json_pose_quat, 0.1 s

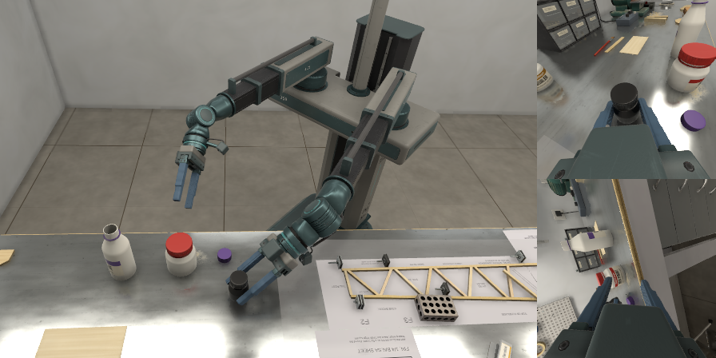R 800 -20 57, 73 50 -47, -53 -3 -85, 52. L 881 254 38, 79 -27 -55, -33 -94 -1, 43. Camera 1209 564 772, -59 -45 -67, -65 75 6
{"right": {"position": [0.800, -0.020, 0.057], "rotation": [0.486, -0.695, 0.500, -0.174], "gripper": 0.052}, "left": {"position": [0.881, 0.254, 0.038], "rotation": [0.076, 0.867, -0.148, 0.471], "gripper": 0.043}}

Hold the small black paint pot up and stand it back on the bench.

{"right": {"position": [0.799, -0.020, 0.087]}, "left": {"position": [0.881, 0.254, 0.068], "gripper": 0.033}}
